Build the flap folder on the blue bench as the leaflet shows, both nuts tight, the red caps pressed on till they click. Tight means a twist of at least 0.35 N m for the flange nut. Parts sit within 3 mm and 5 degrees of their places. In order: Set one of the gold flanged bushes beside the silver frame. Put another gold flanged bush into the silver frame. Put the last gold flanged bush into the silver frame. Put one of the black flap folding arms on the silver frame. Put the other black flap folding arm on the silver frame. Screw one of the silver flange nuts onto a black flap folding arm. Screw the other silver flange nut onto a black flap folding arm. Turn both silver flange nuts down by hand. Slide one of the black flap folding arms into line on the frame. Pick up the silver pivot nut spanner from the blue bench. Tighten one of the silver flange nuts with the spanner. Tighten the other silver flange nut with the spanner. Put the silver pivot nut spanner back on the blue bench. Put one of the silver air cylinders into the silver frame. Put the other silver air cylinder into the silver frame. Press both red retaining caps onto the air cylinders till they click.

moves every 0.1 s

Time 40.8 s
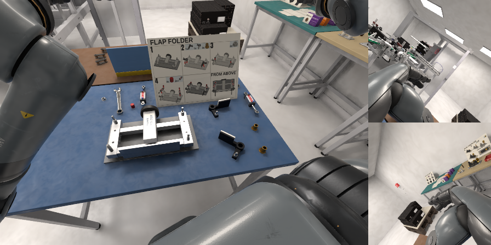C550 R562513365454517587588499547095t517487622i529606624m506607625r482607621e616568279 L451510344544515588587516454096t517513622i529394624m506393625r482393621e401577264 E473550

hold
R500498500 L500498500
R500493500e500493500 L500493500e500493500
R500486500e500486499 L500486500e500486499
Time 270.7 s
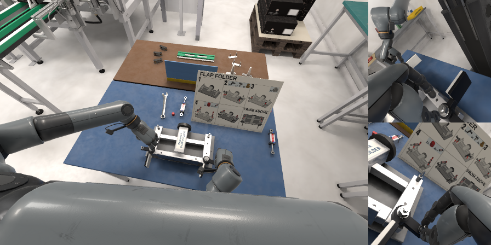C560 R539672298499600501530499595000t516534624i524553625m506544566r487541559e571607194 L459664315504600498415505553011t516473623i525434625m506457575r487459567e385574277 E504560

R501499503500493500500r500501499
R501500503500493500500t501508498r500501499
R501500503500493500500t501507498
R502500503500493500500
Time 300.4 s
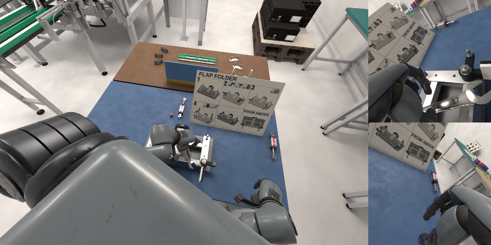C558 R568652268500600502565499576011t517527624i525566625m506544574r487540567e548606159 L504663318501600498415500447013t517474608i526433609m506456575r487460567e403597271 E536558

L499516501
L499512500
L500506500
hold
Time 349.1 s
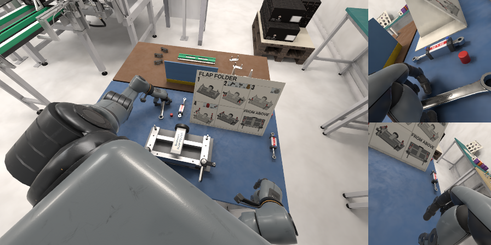C558 R568652268500600502565499576011t517527624i525566625m506544574r487540567e548606159 L466685402503600499404502474019t517479608i526431609m506456568r487459561e444595325 E536558

L500499500i500499500m500500506r500501505
L500491500m500501505
L500480500t500498500r500500502
L500469499t500496500
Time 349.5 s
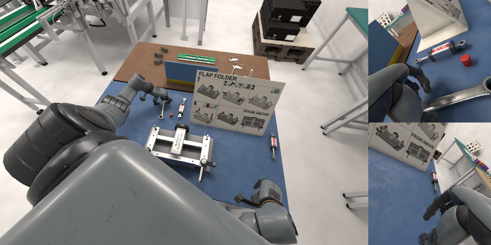C558 R568652268500600501565499576011t517527624i525566625m506544574r487540567e548606158 L466681401502600499404502474022t518482608i526430609m506457574r487460566e440598321 E536558

L500462499t500496500e480506484
L500467499
L500477499
L501489500
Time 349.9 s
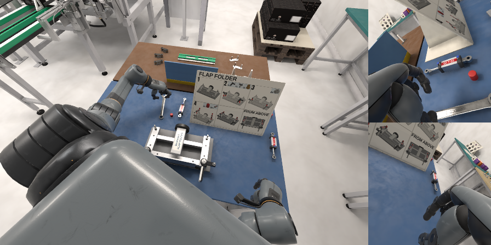C558 R568652268500600502565499576011t517527624i525566625m506544574r487540567e548606159 L466668401502600499404502473018t518478608i526430609m506457574r487460566e433599316 E536558

hold
L500499501
hold
hold
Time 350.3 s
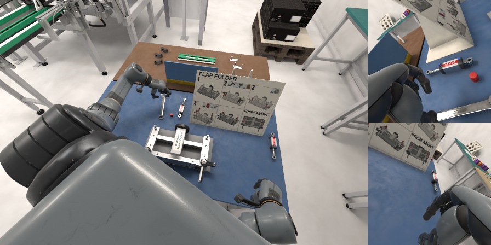C558 R568652268500600501565499576011t517527624i525566625m506544574r487540567e548606159 L466667401503600499404502473018t518478608i526430609m506457574r487460566e432599316 E536558

hold
Lt500500501i500498502m500500501
Lt499505507i501491510m500499512
Lt499518514i502478515m500486533
Lt500527513i502472512m500455546
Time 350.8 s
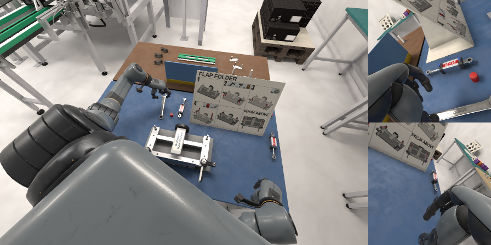C558 R568652268500600501565499576011t517527624i525566625m506544574r487540567e548606159 L466667401503600499404502473032t517485616i527418620m506455591r487460566e432599316 E536558

Lt500527506i502479504m500442534
Lm500453513
Lt500508499i500495499m500476501
hold
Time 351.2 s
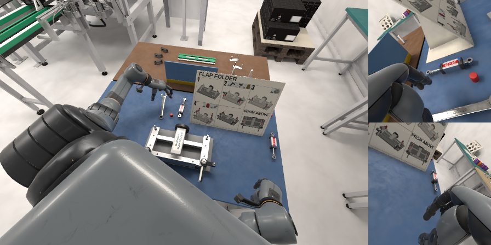C558 R568652268500600502565499576011t517527624i525566625m506544574r487540567e548606159 L466667401503600499404502473096t517512622i529399625m506395625r487460566e432599316 E536558

hold
L504500498501502500500t500494502i499507501m500507500
L508500496502504500500t500489502i499514502m500512500
L511500495503505500500t500484501i499515501m500511500
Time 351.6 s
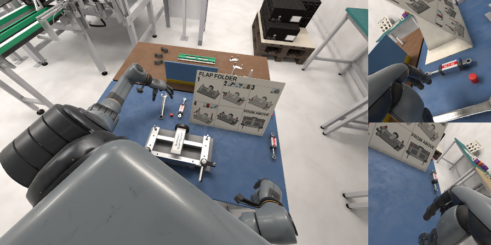C558 R568652268500600501565499576011t517527624i525566625m506544574r487540567e548606159 L468667401503600500403502475094t517509623i528400624m506397625r487460566e432600315 E536558

L512501494503506500500t500488500i499511500m500511500
L512501494503506501500t500491500i499510500m500511500
L511501495503505501500t500490500i499511500m500512500
L510500495503505500500t500488500i499510500m500512500
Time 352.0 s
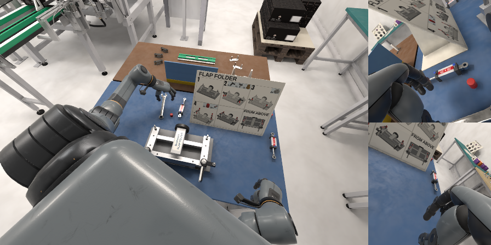C558 R568652268500600501565499576011t517527624i525566625m506544574r487540567e548606159 L473667399502600505401502485059t517492624i527418625m506414625r487460566e432601313 E536558

L511500495503506500500t500490500i500504500m500507500
L511500495503506500500t500498500i500503500m500505500
L511500495503505500500t500498500m500504500
L511501494503505500500t501492499i499507499m500506499r500500499
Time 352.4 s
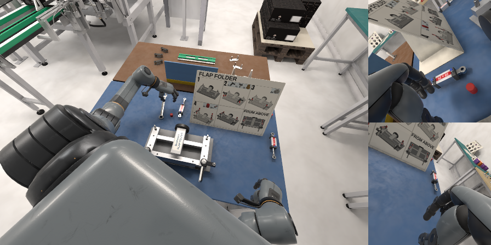C558 R568652268500600501565499576011t517527624i525566625m506544574r487540567e548606159 L478667397502600509400503493044t517484624i526424625m506423625r487460566e433603312 E536558

L511501494502506500500t500499500i500501500m500501500r500500501
L511500495502506500500t500501500i500499500
L511500496503505500500
L511501495503505501500
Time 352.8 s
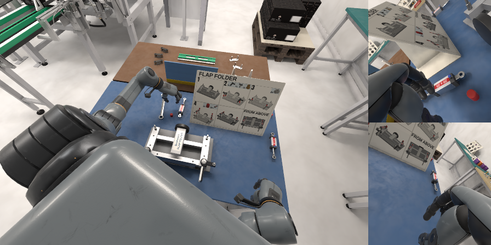C558 R568652268500600501565499576011t517527624i525566625m506544574r487540567e548606159 L483667395503599513400503501041t517482624i526425625m506425625r487460567e434604311 E536558

L511501494503506501500r500500499
L511500494503506500500
L511500495503506500500e504504497
L511501495503505500500e505505497
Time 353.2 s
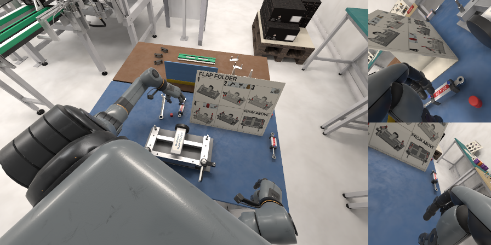C558 R568652268500600502565499576011t517527624i525566625m506544574r487540567e548606159 L487668392503598518401501511041t517482624i526425625m506424625r487460566e435605310 E536558

L511500495503505500500
L511500495503506500500
L511500495503506500500
L510500495503505500500
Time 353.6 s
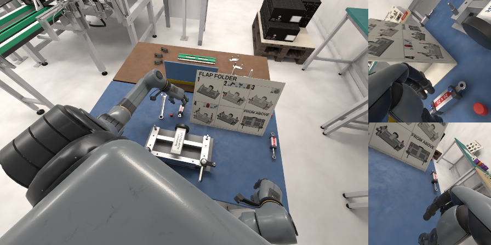C558 R568652268500600502565499576011t517527624i525566625m506544574r487540567e548606159 L492668390505597522402501519041t517482624i526425625m506424625r487460566e436606309 E536558

L509501496502504501500
L505501498501502500500
hold
L500500500500500500500
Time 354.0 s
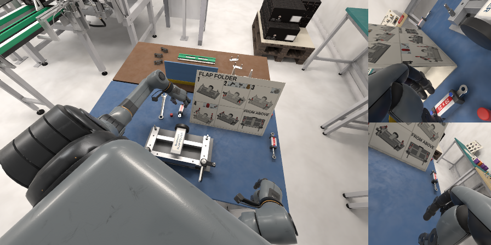C558 R568652268500600501565499576011t517527624i525566625m506544574r487540567e548606159 L495668389505597524403500522041t517482624i526425625m506424625r487460566e436606309 E536558

hold
L500500500
L502506499
L504513498
L505520498
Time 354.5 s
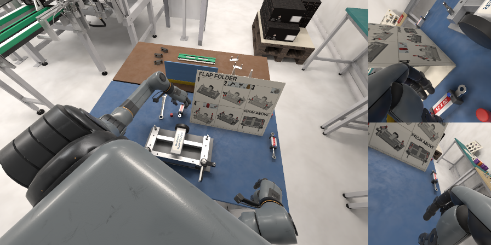C558 R568652268500600502565499576011t517527624i525566625m506544574r487540567e548606159 L496671389505597524403500522041t517482624i526425625m506424625r487460566e437607309 E536558

L504523499
L502520499
L500514500
L500508500501500500500
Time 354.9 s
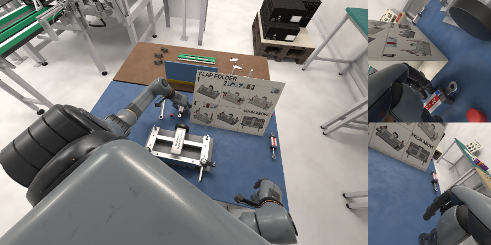C558 R568652268500600501565499576011t517527624i525566625m506544574r487540567e548606159 L496679389505597523403500523041t517482624i526425625m506424625r487460566e441607310 E536558

hold
L500500499
hold
Lt500497500i500503500m500503500
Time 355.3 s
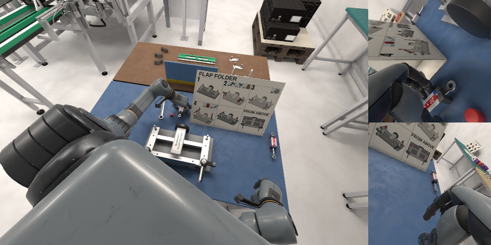C558 R568652268500600502565499576011t517527624i525566625m506544574r487540567e548606159 L497680389505597524403500523041t517482624i526425625m506424625r487460566e441608310 E536558

Lt500494500i499506500m500506500
hold
Lt500495500i499506500m500506500
Lt500495500i499506500m500506500
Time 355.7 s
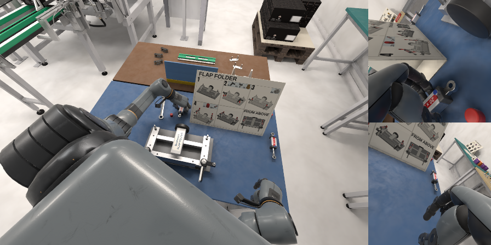C558 R568652268500600501565499576011t517527624i525566625m506544574r487540567e548606159 L497680389505597524403500523029t517477624i525431625m506431625r487460566e441608309 E536558

Lt500495500i499506500m500506500
Lt500500499i499506500m500506500
Lt500494499i500504499m500503499
Lt501481495i499509497m500508496r500500498
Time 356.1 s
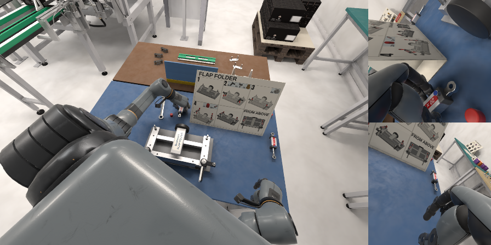C558 R568652268500600502565499576011t517527624i525566625m506544574r487540567e548606159 L497680389505597524403500523023t517476624i525436625m506436625r487460566e441608310 E536558

Lt503469489i499513495m500512494r500500497
L500498500t504466487i499515494m500514493r500500497
L499490500i499517494m500515493r500500497
L497479501r500500497
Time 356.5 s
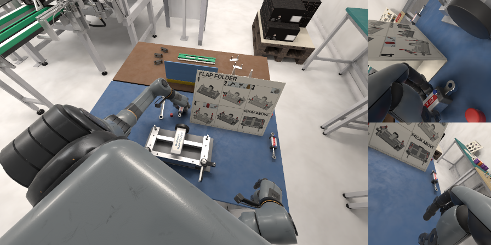C558 R568652268500600501565499576011t517527624i525566625m506544574r487540567e548606158 L496678389505597524403500523020t516473623i525436625m506436625r487460563e440607309 E536558

L494467502r500500497
L491457501500501500500r500500497e484495499
L488453496500504501500
L487454489499508502500r500499498
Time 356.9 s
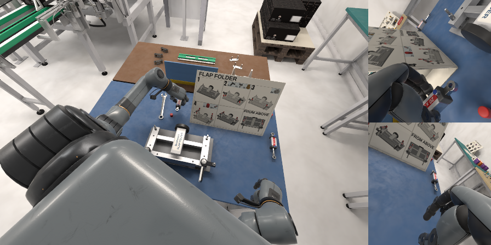C558 R568652268500600501565499576011t517527624i525566625m506544574r487540567e548606159 L493662388505597525403499525020t517473623i525436625m506436625r487460559e433605308 E536558

L486466474498516503500
L488481460497524504500
L490492452496527505500r500499499
L492497451496528505500e486496492
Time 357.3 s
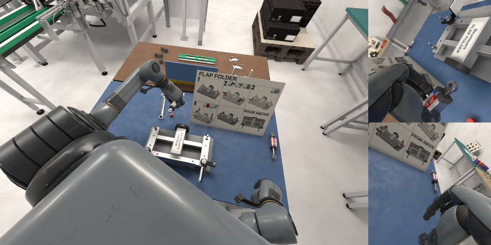C558 R568652268500600501565499576011t517527624i525566625m506544574r487540567e548606159 L488651373506598520415494553020t516473623i525436625m506436625r487459558e423601306 E536558

L494499453496528504500e490497494
L497499456496528504500e493496498
L501499460496528504500e497496502
L504499464496528503500
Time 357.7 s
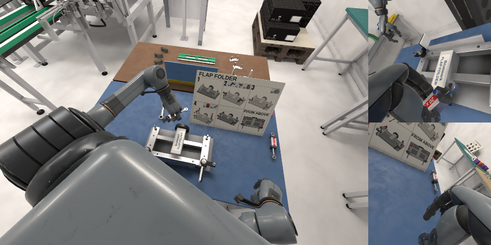C558 R568652268500600501565499576011t517527624i525566625m506544574r487540567e548606159 L486651354506599513445493583020t516473623i525436625m506436625r487458557e419600304 E536558

L509499468496528502500
L512499472496529502500e505490520
L516498476496529501500e506482529
L518498479496528501500e511481531
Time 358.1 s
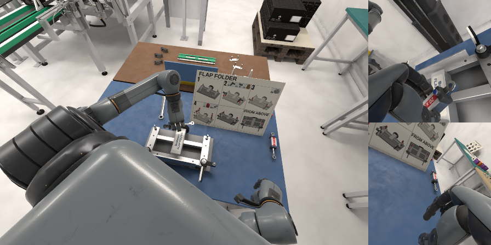C558 R568652268500600502565499576011t517527624i525566625m506544574r487540567e548606159 L491651341507600505484496599020t516473623i525436625m506436625r487458557e421595312 E536558

L519499481496528501500e517484529
L520499482496528500500e522485529
L522498483497527499500e525484529
L522498484497527499500e528484528
